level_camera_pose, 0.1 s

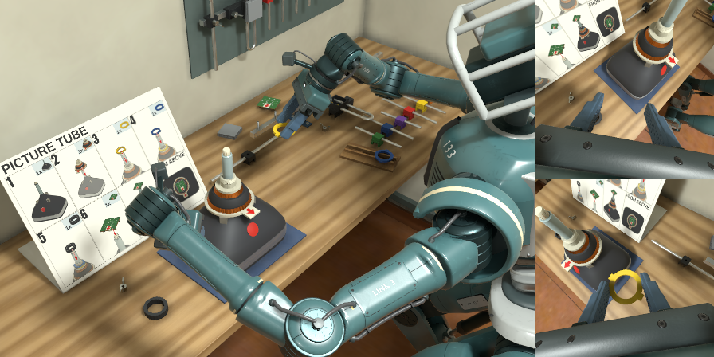R 30 754 1115, -57 82 -7, -14 -1 99, 47. L -169 787 816, 8 79 60, 99 1 -14, 62. Base. Camera 1759, -1 63 78, 100 1 0
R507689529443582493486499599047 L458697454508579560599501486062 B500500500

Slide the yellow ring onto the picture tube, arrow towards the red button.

R499682520442581495489499599037
